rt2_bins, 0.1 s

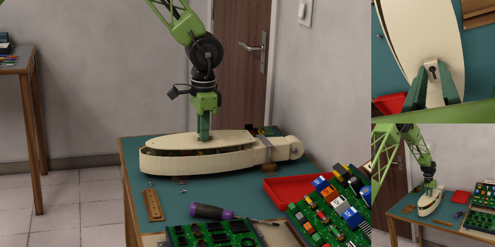R 868 -27 889, 1 0 -100, -1 100 0, 23. Base. Camera 583 -1248 1414, 18 92 -36, 98 -19 0

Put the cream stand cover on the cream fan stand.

0 125 125 126 128 128 128 254 128 128 128
